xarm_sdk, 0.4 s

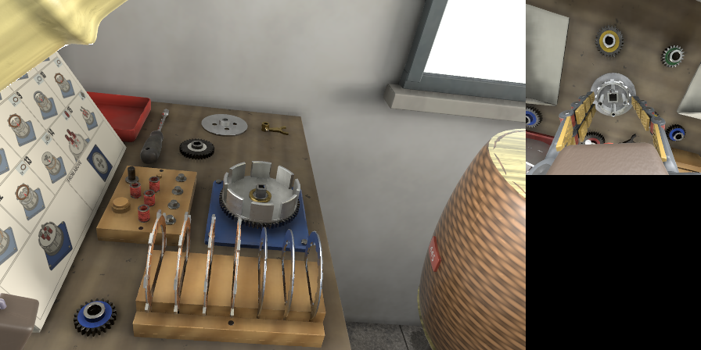R 654 466 870, 0 0 -100, 53 -85 0, 74. Base. Camera 432 551 1256, 11 -83 -55, -97 -20 12
arm.set_servo_cartesian([653.6, 466.0, 870.1, -179.7, 0.0, 31.7])
arm.set_gripper_position(479)
base.move(0.0, 0.0, 0.0)

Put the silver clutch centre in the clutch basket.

arm.set_gripper_position(293)
